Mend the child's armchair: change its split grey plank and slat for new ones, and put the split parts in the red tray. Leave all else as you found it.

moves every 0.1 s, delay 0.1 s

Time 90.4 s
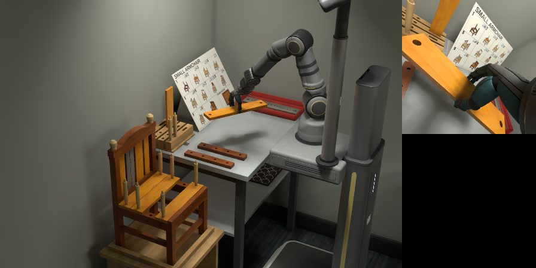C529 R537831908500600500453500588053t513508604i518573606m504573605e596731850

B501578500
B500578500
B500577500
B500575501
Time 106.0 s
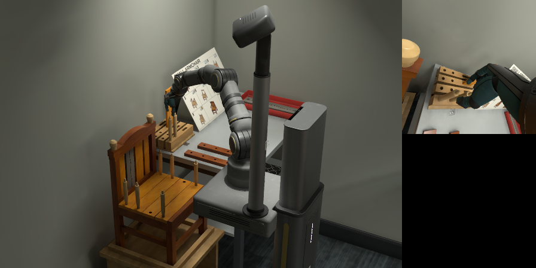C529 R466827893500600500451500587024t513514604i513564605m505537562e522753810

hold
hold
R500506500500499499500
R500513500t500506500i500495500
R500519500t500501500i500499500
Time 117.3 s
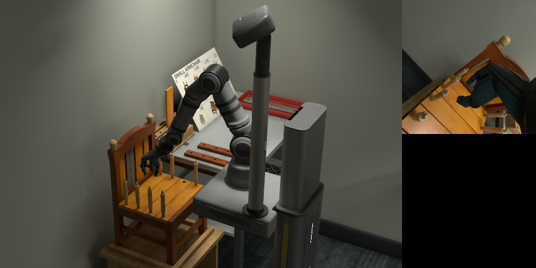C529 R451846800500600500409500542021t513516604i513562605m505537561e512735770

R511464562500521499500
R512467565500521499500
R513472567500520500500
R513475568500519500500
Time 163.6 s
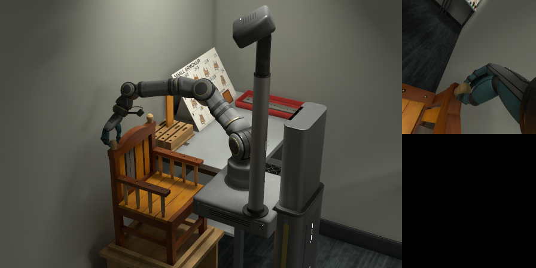C529 R413822814500600501428500431023t514521605i518557606m503556605e503766807

R500500501499499500500
hold
hold
R499500501499502500500t498511497i499494498
R499499501499508500500t499505499i500498499m500499500
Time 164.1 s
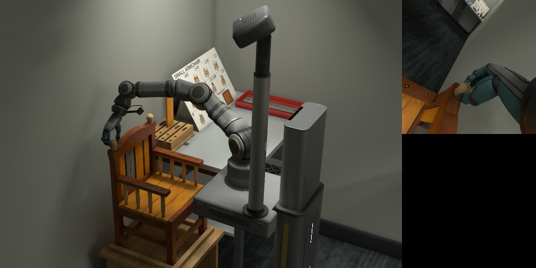C529 R413822814500600500433500426023t514521605i518557606m503556605e501769807

R499499501499527500500t500499500i500501500m500501500
R500499502499547500500i500502500
R501500501500561499500t500499500i500502500m500503500
R502502500500565499500t501499500i500503500m500503500
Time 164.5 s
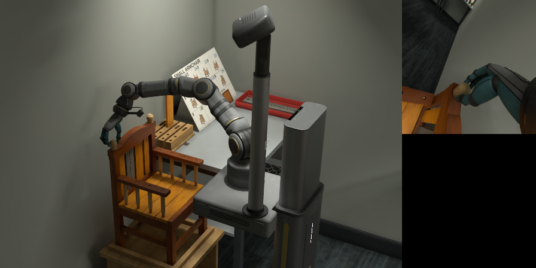C529 R413822814500600500416500446027t514518605i518558605m503556605e507761807

R502501500500564500500t501498500i500503500m500503500
R502500501500563501500
R501498502500561501500t500499500
R500496501501560501500t499501499m500501500
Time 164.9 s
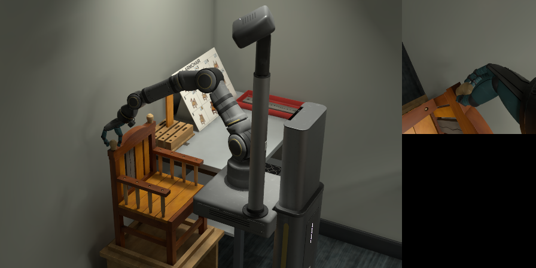C529 R414823814501600499402501520031t515516605i518561605m503559605e508744790

R500496502501561500500e471504440
R500496501502563500500e469516451
R499497502502566499500t499501500i499499500
R499498501502567499500
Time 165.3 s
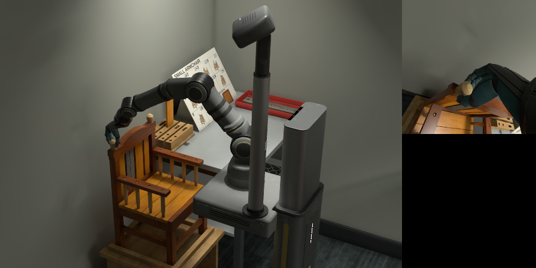C529 R414823814500600498441502581031t514517604i518561605m503560605e498744768

R499498500502564499500
R500499499502557499500
R500500499502551499500
R500501499501537499500
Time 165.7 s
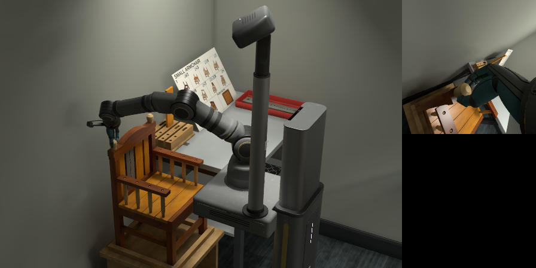C529 R413822814499600499514501599031t513518605i517560605m503560605e486758763

R501501499500520499500
hold
hold
hold
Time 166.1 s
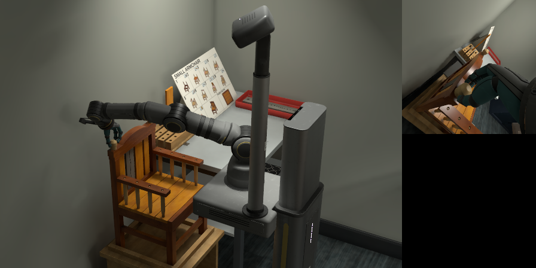C529 R413822814500600500545500589030t513518604i517560605m503560605e480771767

Rt500501500i500499500
R500500500500498500500t500505500i500495500m500496500
R500500500500497500500
R501500500500495500500t500505500i500497500m500496500
R501500501500492500500t500499500i500500499m500495501
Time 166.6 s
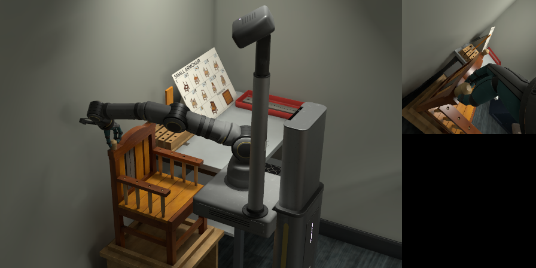C529 R413822813500600500544500590026t513520605i517559606m503558605e480771767

R501500501500485500500t500503499i500496499m501500500
R500500502500469500500t500508498i500493498m500499499
R500499501499453501500t500513497i500492498
R501499501499441501500t500510498i500494499
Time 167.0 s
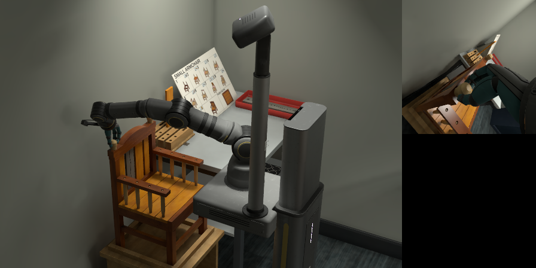C529 R413822814501600500527500596025t514520605i517558605m504557605e483763764

R501499501499437501500t500510498m500498499
R501500501500436500500t500511498i500493499
R501501501500436500500t500512497i500492498
R501501502499438500500t500512497i500491498m501497499
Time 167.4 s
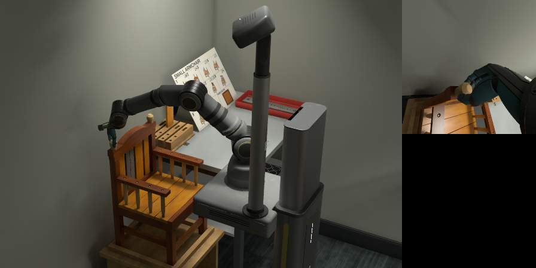C529 R413822814500600499455501589024t514521605i518558605m503557605e495746765

R500501502499440501500
R500501502499440501500
R499501502499439501500
R499499502498437501500
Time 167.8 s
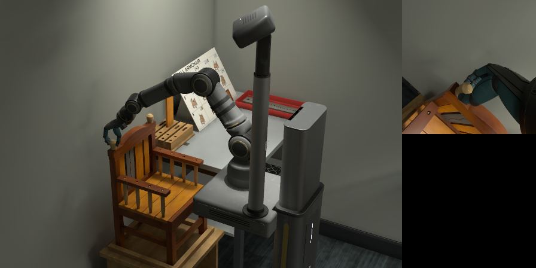C529 R414822813501600500406501534023t513522604i518558605m504557605e506742783

R498499502498436501500
R498498502498436501500
R498499502498437501500
R499499502498454501500
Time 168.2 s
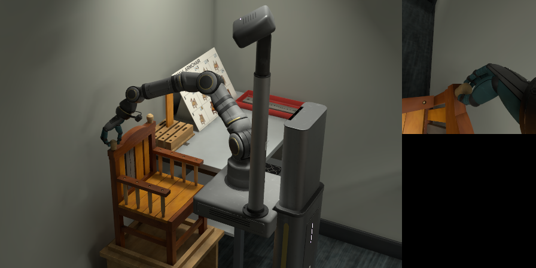C529 R413822813501600501409501459024t513520605i518556605m504556604e508757805

R500500502498475501500
hold
hold
hold
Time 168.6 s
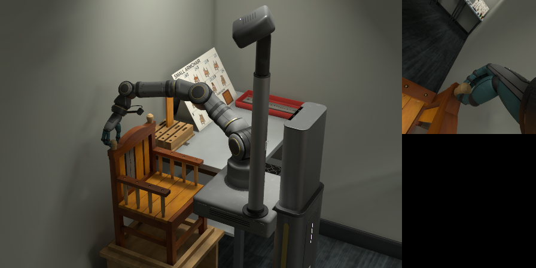C529 R413822814499600500433500426024t515520605i518556605m504555604e501769807

R500500501499502499500t499508498i499496499m500499500
R500500501499508499500t500501500i500499500m500499500
R500499502499527499500t500499500i500501500m500501500
R500499502499547500500t500499500i500502500m500502500
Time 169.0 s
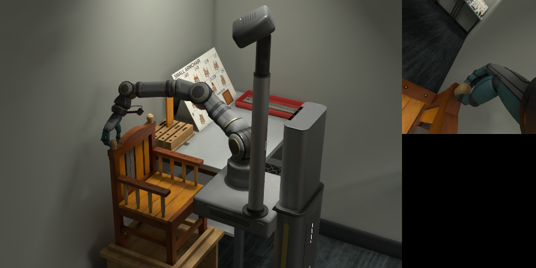C529 R413822813500600500430500429025t515518605i518557605m504555604e501768807

R502500501500561500500t500499500i500503500m500503500
R502501500500565500500t500499500
R502502500500565500500
R501501501500563500500i500501500m500502500
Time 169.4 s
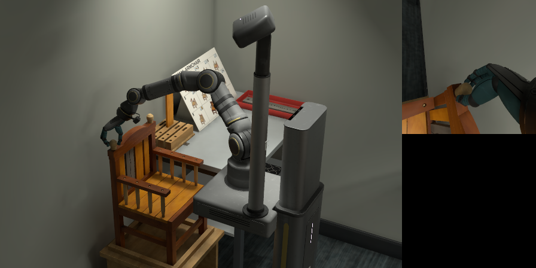C529 R413823814501600500400501492029t515517605i518559606m504558604e510751801

R501498502500561500500t499501500
R501496502501560500500
R500495501501561500500e472504440
R500496501502563500500e469516451
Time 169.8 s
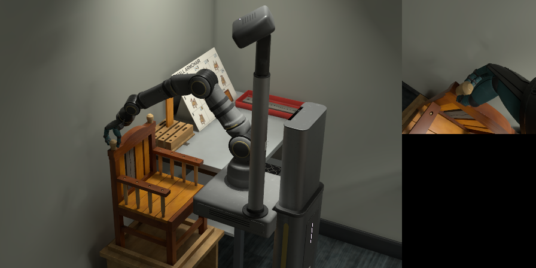C529 R414823814501600498421502561030t514517605i518561606m504560604e503742777

R499497501503566500500
R499498501503567499500
R499499500502564499500
R499499499501557499500
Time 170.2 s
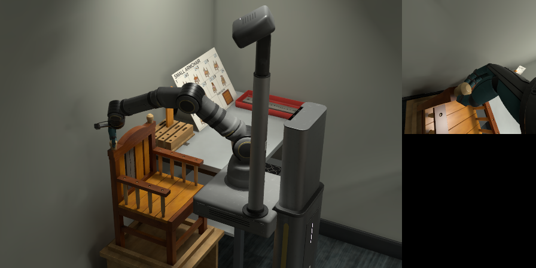C529 R414822814499600499488501599030t514517605i518560606m504560604e492750763

R500500499501551499500
R501501498501537499500
Rt499500500m500501501
R501501499500507499500i499500500
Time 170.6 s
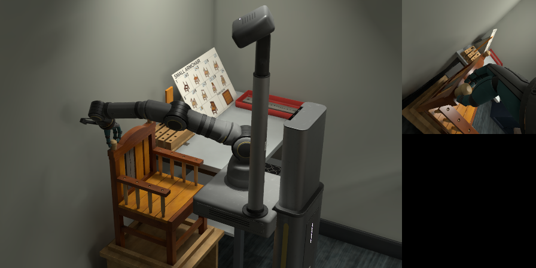C529 R413822814499600500544500590030t514517605i518560606m504560604e480768766

R501499500
Rt500501500
Rt500503500i500498500m499499500
R501499500500499500500t500507500i500494500m499495500
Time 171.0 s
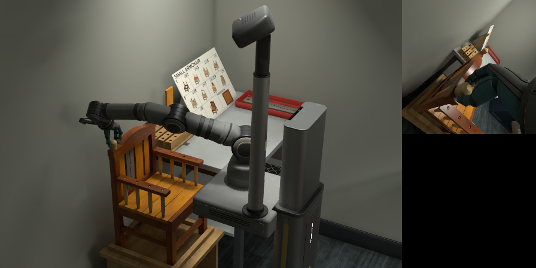C529 R414822813500600500546500589031t513518605i518560606m504561605e479772767

R500498501500498500500m500495500
R500498501500497500500t500501500i500499500m500495500
R501499501500495500500m500494499
R501499500500492500500t500507498i500494498m500499499
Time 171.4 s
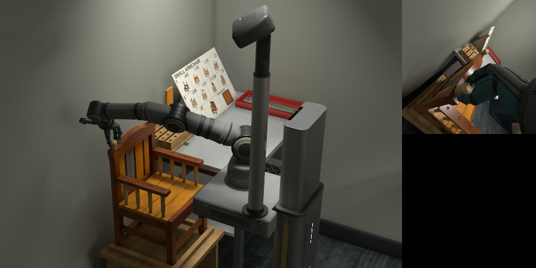C529 R413822813500600500544500590026t513520605i518559606m503556606e480771767

R501499500500489500500t501512497i500491498m500499499
R500499501500475500500t500512497
R500499502500458500500m500498499
R501499502499443501500
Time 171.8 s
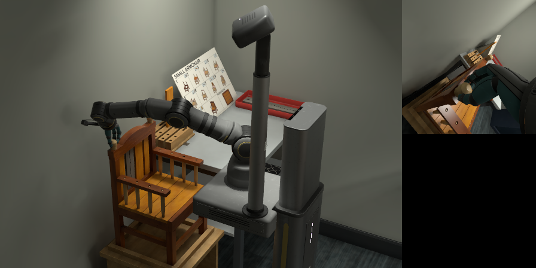C529 R413822814501600500525500597024t513521605i518557606m503556605e482765764

R501499501499438501500t501512497m501497499
R501499501499436501500t501513497i499492498
R501500501499436500500t501514497i499491498
R500500501499437500500m500497499
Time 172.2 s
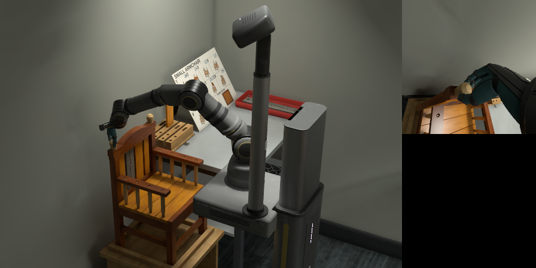C529 R414822814500600500452501588023t513521605i518557606m504556605e494747763

R500501501500440500500
R500501501499441501500m500496499
R499501501499439501500
R499500501498437501500
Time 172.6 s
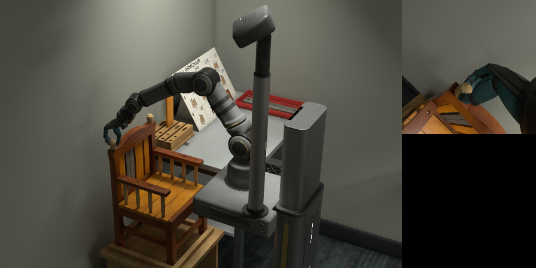C529 R414822814501600501405501532023t513522605i518558606m503556605e505742781

R498499501498436501500
R498499501497436501500
R498499501497436501500
R499499501497448501500
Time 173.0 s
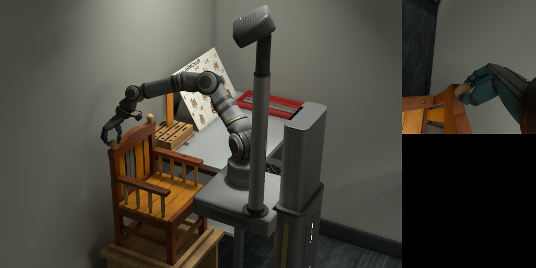C529 R413822814501600501410501456023t513520605i518556606m503555605e509754803

R500500501498469501500
R500500501499488500500
hold
hold
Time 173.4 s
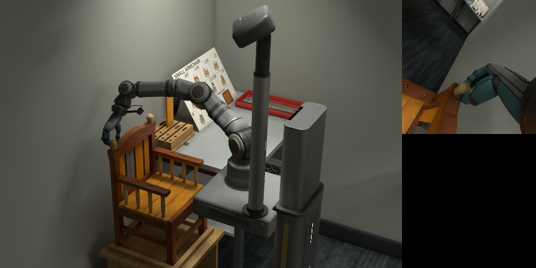C529 R413822814499600500433500426023t514520605i518556606m503555605e501768807

hold
R500500501499502500500t499508498i500496499m500499500
R500500501499508500500t500499500i500499500m500499500
R500499501499526500500i500501500m500501500
R501500501499547499500t500499500i500502500m500502500e529458495
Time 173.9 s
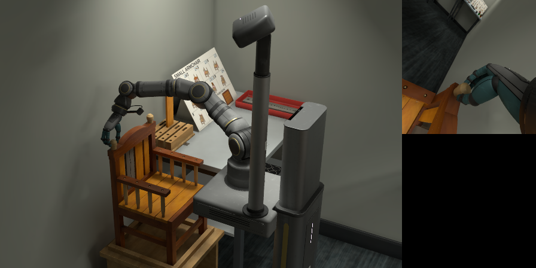C529 R413822814499600500429500429025t514518605i518557606m503555605e502767807

R502500501499561499500t500499500i500503500m500503500
R502501500500565500500t501498500i500503500m500504500
R502501500500564500500t501497500i500503500m500504500
R501500501500563500500t500498500
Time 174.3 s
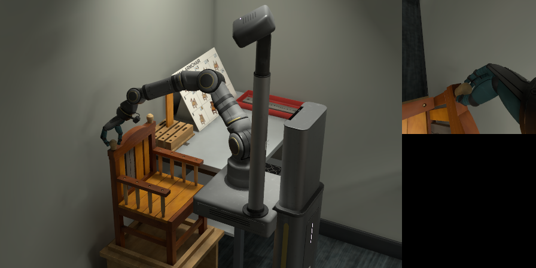C529 R413822814501600500400501492030t514517605i518560606m503558605e510751801

R501498501500561501500t499501499
R500496501501560501500t498502499
R500496501501560500500i500499499
R499496502502563500500t499501500
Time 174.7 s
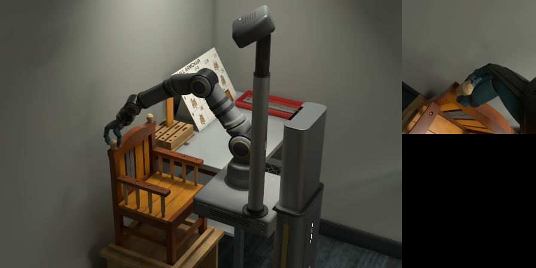C529 R414823814500600498421501561032t514517605i518561606m503560605e503742777

R499497501502566499500
R499497500503567499500
R499499499502564499500
R499500499502557499500
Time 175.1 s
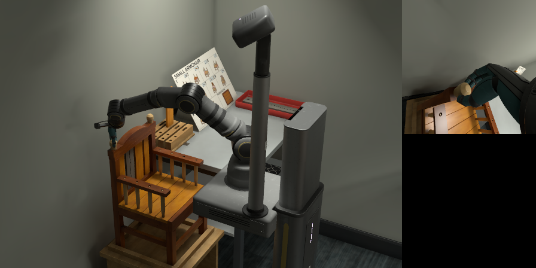C529 R414822814500600499488501599031t513517605i518560605m503560605e492749763

R500500499501551499500
R501501499501537499500
R501501499500520499500
hold
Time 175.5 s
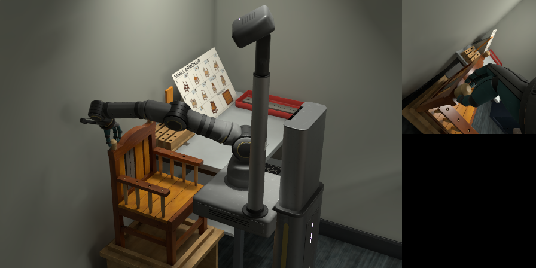C529 R413822814500600500543500590030t513517605i518560605m503560605e480768766

hold
hold
R501500501500499500500t500505499i500497500m500496500
R502500500500498500500t500506499i500496500m500495500
R502499500500496500500t500505500
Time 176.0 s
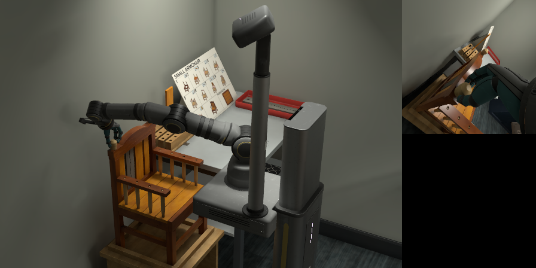C529 R413822813501600500545500589029t513518605i518560605m503560605e479772767

R501499500500495500500t500499500i500501500m500495500
R501499501500492500500t500502500i500499500m500500499
R500499501500486501500t500507498i499495499m500499499
R500499501500470501500t500509498
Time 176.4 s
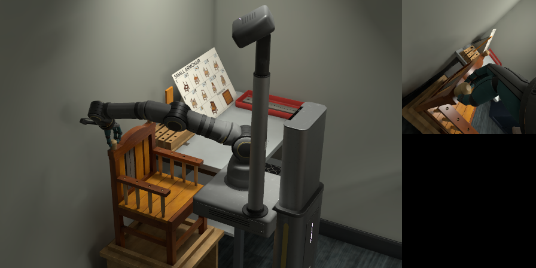C529 R414822813501600500540500592026t513519605i518559605m503556605e480768765

R500499501500453501500
R501499501500441500500i500495499m501498499
R501500501499437500500t500509498
R501500501499436500500t500510498i500494499m500497500
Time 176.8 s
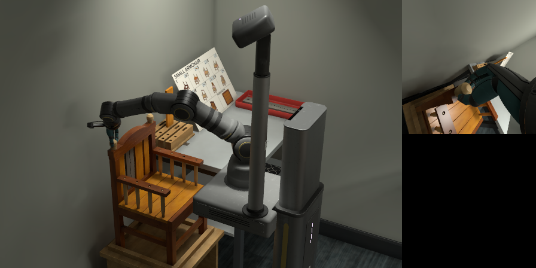C529 R414822814500600500493500600024t513521604i517558605m503556605e489753761

R501500501499436500500t500511498i500493499
R501501501499438501500i500493498m500496499
R500501502499440501500t499510498i500492498
R500502501499440501500
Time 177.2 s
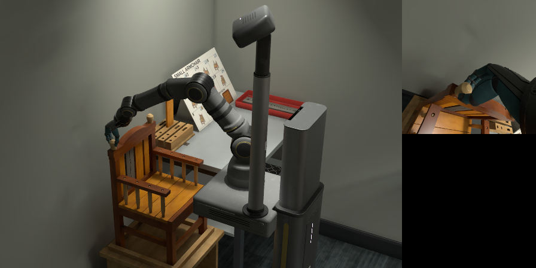C529 R414822813501600500425501566023t514522604i518559605m503557605e501742771

R499501501499439500500
R499500501498437501500
R499499501498436501500
R499499501497436501500
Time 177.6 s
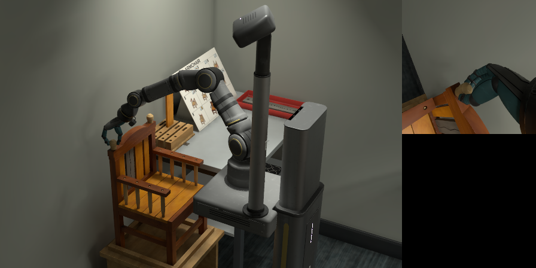C529 R414822813501600501400501497023t512521604i518558605m503557605e509747795

R498499501498437501500
R499500502498454501500
R500500501498475501500
hold
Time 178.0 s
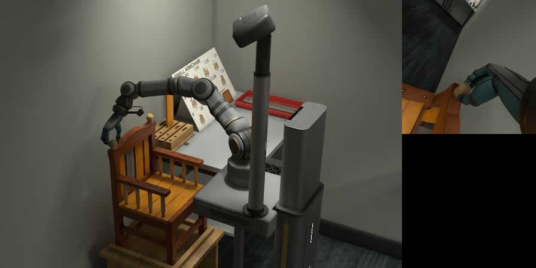C529 R413822814500600501428500431024t513520605i518556605m503555605e503765807

Rt500513497i500495499m500499500
hold
Rt500511497i500496499
R500500501499502499500t500504499i500498499
